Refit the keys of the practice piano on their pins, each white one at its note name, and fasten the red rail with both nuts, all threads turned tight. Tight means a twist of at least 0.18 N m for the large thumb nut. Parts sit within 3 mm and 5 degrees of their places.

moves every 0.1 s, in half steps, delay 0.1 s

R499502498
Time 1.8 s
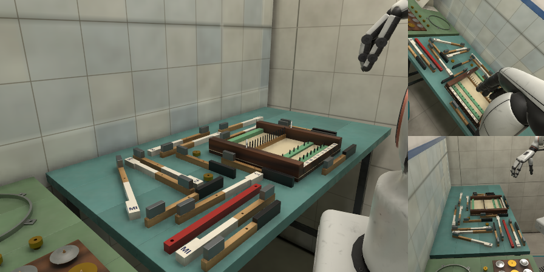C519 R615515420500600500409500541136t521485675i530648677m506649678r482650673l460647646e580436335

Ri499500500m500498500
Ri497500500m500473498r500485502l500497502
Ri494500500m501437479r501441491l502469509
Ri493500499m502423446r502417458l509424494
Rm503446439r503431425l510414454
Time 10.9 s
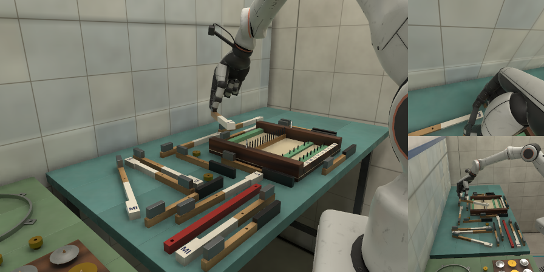C519 R508553496469593479483516597020t521538677i522595678m509563593r485559582l469559575e553460380

R514502439505450509500
R515504437507452508500
R518510433506454506500
R518522437505458504500t502507498
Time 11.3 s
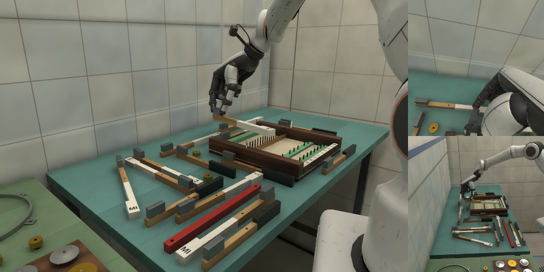C519 R511553485473593474452510587020t521538677i522595678m509563593r485559582l469559575e558457378

R513534449504468503500
R508540466501478502500
R505532484
R503518494
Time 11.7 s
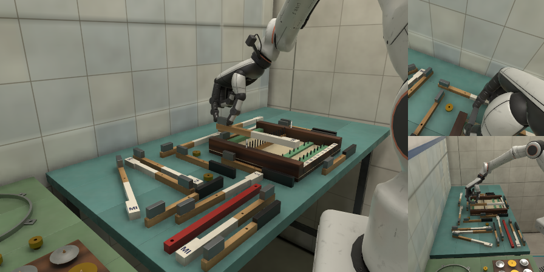C519 R515559472479594473429504570020t522538677i521595678m509563593r485559582l469559575e560456377

R501506497
hold
hold
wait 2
R499502498
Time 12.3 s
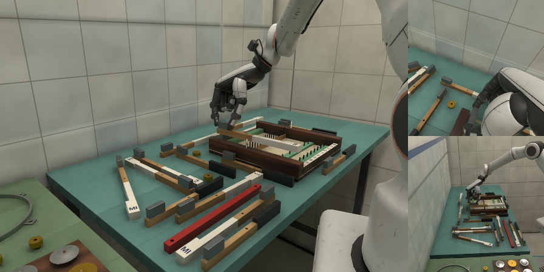C519 R515562472479593471428505570020t522538677i521595678m509563593r485559582l469559575e560457378

hold
R501502497
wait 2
R501502497502498499500
R500502496503496501500
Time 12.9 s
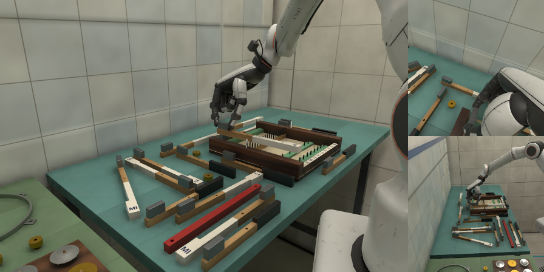C519 R515562472479593472428505570020t522538677i521595678m509563593r485559582l469559575e560457378

R500504496
R501506497
R501510497
R499512498
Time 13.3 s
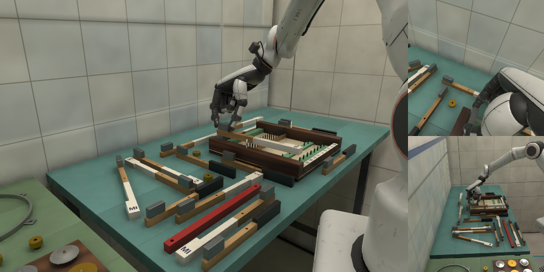C519 R515563471479594472427504569020t522538677i521595678m509563593r485559582l469559575e560457378

R500514500
R500514500
hold
hold
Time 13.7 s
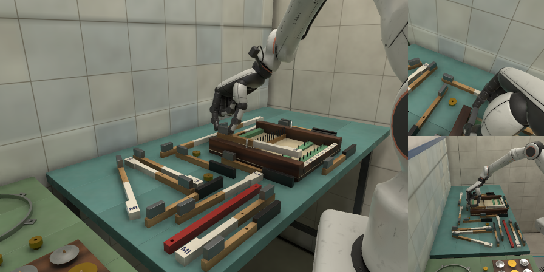C519 R515565471479594472427504568020t522538677i521595678m509563593r485559582l469559575e560458379

hold
R501508497
R501516497
R499520498
R500518500501500502500
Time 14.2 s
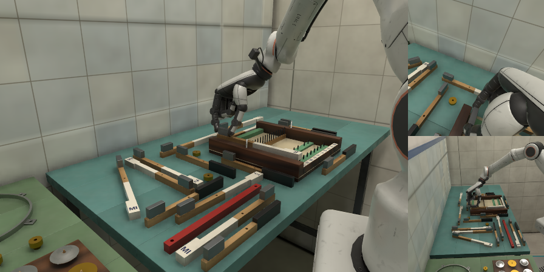C519 R515566471479594472427504568020t522538677i522595678m509563593r485559582l469559575e560459379

R501512497502500504500
R503508496504500503500
R503504496504500503500
R502502499504500503500
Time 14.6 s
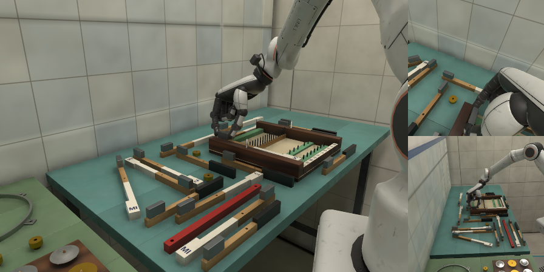C519 R515570471477594473427502568020t522538676i522595678m509563593r485559582l469559575e561459380

hold
R501502497
hold
hold
Rt500505499i501496499
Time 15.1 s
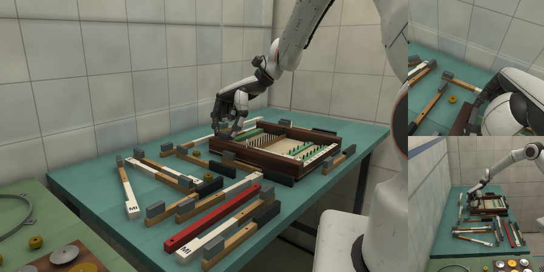C519 R515570471476594475427500569020t522538676i521595678m509563593r485559582l469559575e561459380

R499498498t500502500i500499500
Rt500499500i500501500
Rt500499500i500501500
Rt500498500i500502500
Rt500497500i500502500
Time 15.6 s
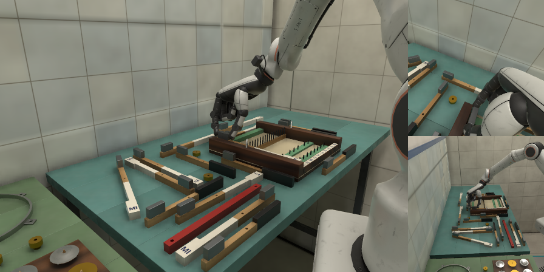C519 R515570471476594475427500569022t522537677i522597678m509563593r485559582l469559575e561459379

Rt500494500i500505500m500500502r500499502l500499501
Rt500489500i500510500m500499507r500497504l500499502
Rm500500508r501496505l501496505
R502500499t500499500i500501500m500500508r501497505l501498505
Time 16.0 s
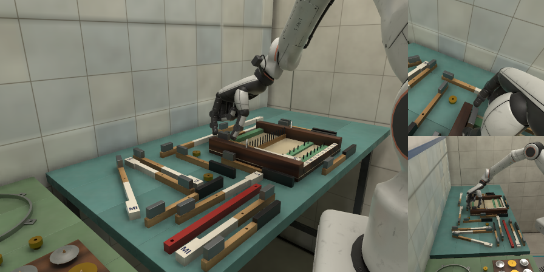C519 R515570471476594475427500569031t522531677i522603678m509562596r486558584l469558576e561459379

R501488497t500502500m500500505r500500503l501498504
R499476494501498502500m500499504r500500503
R491464475501490502500l501500503
R483460452500482500500r500500503
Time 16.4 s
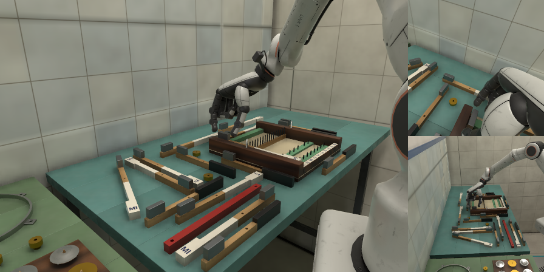C519 R515567470476594475427499568033t522529677i522604678m509562604r486556590l470555581e561458378

R470470421500470500500r500501502
R463490395497460499500l500500501
R461500380497454499500r499501502
R464502373498452501500
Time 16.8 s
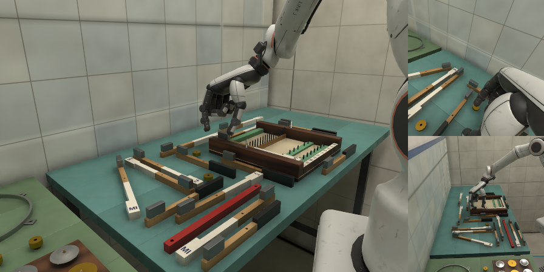C519 R509561451483594471412499548033t522529677i522604678m509561605r486556593l470555584e559451371

R467502370496452500500
R471500372496452500500
R475500368496452500500
R478502366496452500500
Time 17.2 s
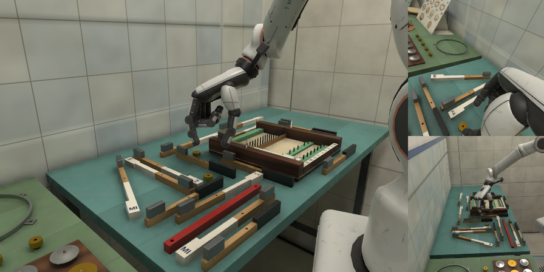C519 R503561423495594468401499514033t522529677i522604678m509561605r486557594l470555584e555445362

R483502366496452500500
R487502365496452500500
R491500368496452500500
R495502370496452500500
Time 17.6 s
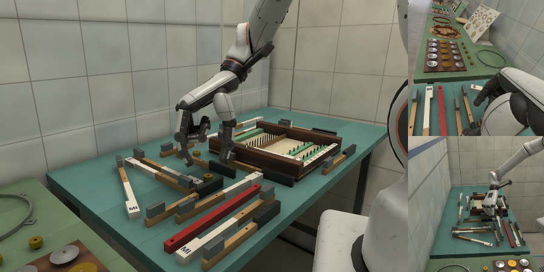C519 R500561394507594468402500478033t522529677i522604678m509561605r486557594l470555584e552440351

R499502370496452500500
R504504370496452500500
R506510375497454499500
R508522386496458497500
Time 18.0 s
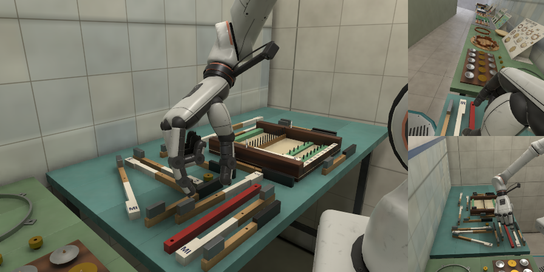C519 R500561367518595473416500445033t522529677i522604678m509561605r486557594l470555584e551436340

R509536408495466498500
R508544436496476500500
R505534468
R502522487496498502500
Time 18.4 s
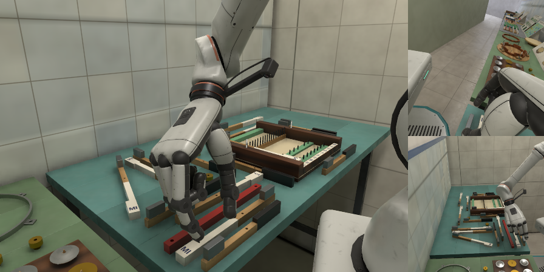C519 R502568350525594477430501428033t522529677i522604678m509561605r486557594l470555584e548435335

hold
hold
R500502500500500500500
hold
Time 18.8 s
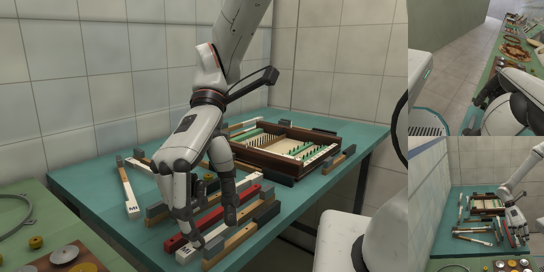C519 R502570349524594476431499428033t522529677i522604678m509561605r486557594l470555584e547436337

Rt500497500i500503500
Rt500493500i500507500
hold
hold
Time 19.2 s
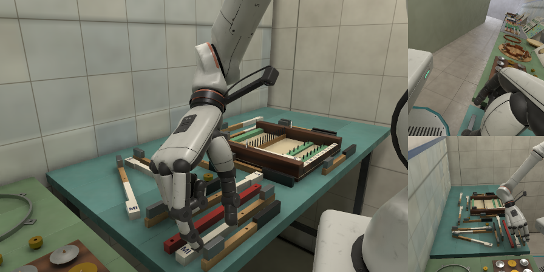C519 R502570349525594476431499427040t521524677i522609678m509561605r486557594l470555584e547436337

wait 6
R501502502
hold
hold
hold
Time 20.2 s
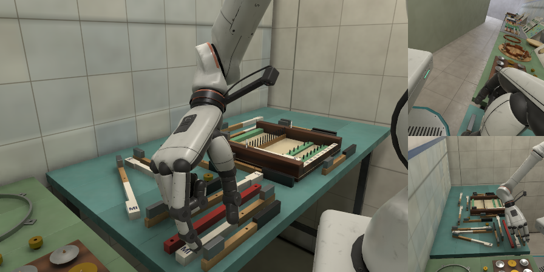C519 R502570349525594476431499427043t521522677i522611678m509561605r486557594l470555584e547436337

R499510503t500507500i500495500
R500520504
R500530504502500499500t500507500i500495500
R501532502t500505500i500495500
R502526499t500504500i500495500
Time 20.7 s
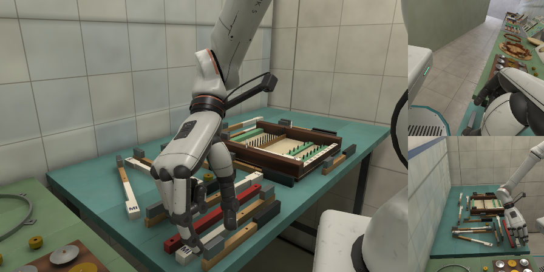C519 R502573350525594476431500427035t521528677i522607678m509561605r486557594l470555584e545437340

R502514499t500504500i500495500
R500506500t500504500i500495500
Rt500504500i500495500
R500502500t500504500i499495500
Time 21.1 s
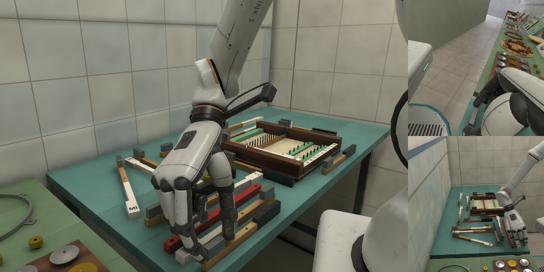C519 R502577350525594476431500427027t521533677i522601678m509561605r486557594l470555584e543438342

Rt500504500i499495500
Rt500504500i500495500
Rt500499500i500498500
Rt500503499i501495499m500500499r500501499l501501499
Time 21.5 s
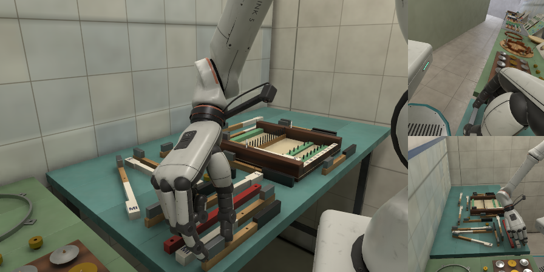C519 R502577350525594477431500427020t521537677i521596679m509561605r486557594l470555584e543438342

Rt501505498i501494498m500500495r500500496l501501496
Rt501507499i501493499
Rt500507499i500494499m500500495r500500496l501500496
R500500500m500500495r500500496l501501497
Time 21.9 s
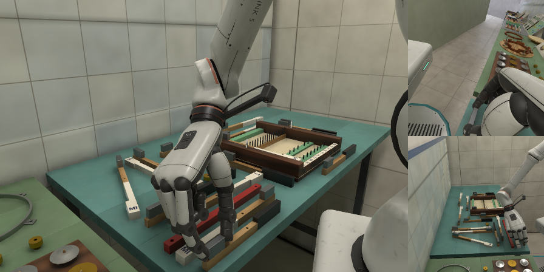C519 R502578350525594477431500427020t522537676i522594678m509562601r486557590l470556581e543438342

R500490500t500506499r500501496l500501497
R501476502m500500496r500501496l500501497
R501450513500504500500t501506499m500501497r500501497l500501497
R498426529500510500500
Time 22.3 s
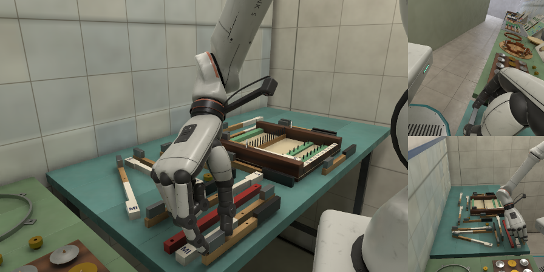C519 R502573350525594477431500428020t521537677i521594678m510562595r486557585l470557577e545437340

R494416560500522500500m499501498r500502498
R493422591499534498500
R494444613498542496500
R495470624500544496500
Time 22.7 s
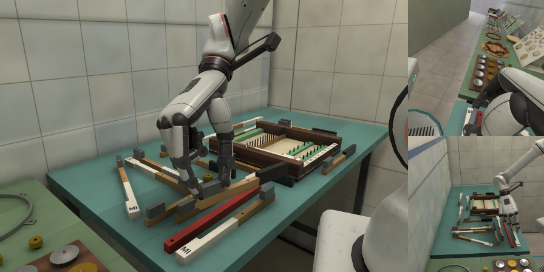C519 R501556365519594473418500443020t521537677i521594678m509563593r486559583l470558575e552435335

R498490629500546496500
R503500629501546497500
R508504630504546498500
R511504631504546498500
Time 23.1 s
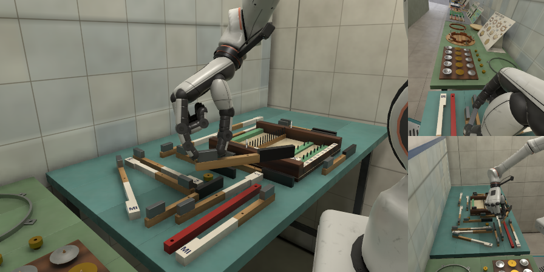C519 R500553392510593466404501474020t521537677i521594678m509563593r486559583l470558575e552438345

R514504634504546498500
R519504633504546498500
R523502633505548497500
R526502630504546498500
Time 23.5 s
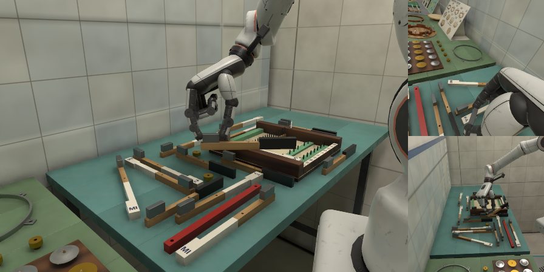C519 R503553421499593464400503508020t521537677i521594678m509563593r486559583l470558575e554443358

R530502629504546498500
R533504630504548498500
R537504626505548497500
R541506624505546497500
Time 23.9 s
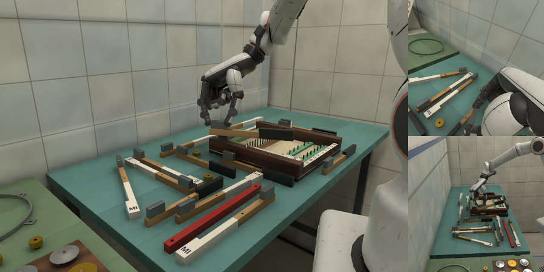C519 R509553449489593465409504542020t521537677i521594678m509563593r486559583l470558575e558449368

R539510611504542498500
R533518594504538498500
R526530563504528498500
R514540533504516500500
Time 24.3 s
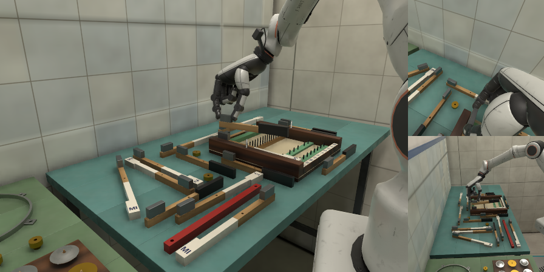C519 R516555470481593469423506564020t521537677i521594678m509563593r486559583l470558575e561457377

R505536513
R502524504
hold
hold
